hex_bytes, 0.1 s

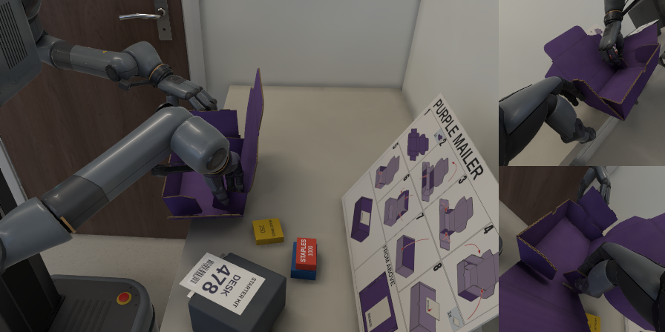R -62 566 667, 16 99 -1, 7 0 100, 0, tips 17 39 123, 24 53 125, 6 53 124, -13 52 120. L -149 539 919, 32 92 -23, -82 39 43, 59, tips 17 -9 124, 27 -85 125, 6 -85 124, -16 -86 121. Base. Camera 1394, -1 59 81, 100 2 0

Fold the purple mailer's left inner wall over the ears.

82F7FF82F805713801FFF80080080080080080080080080080080080081D80C80780C7F876F608800800800800800800800800800800800800800800800
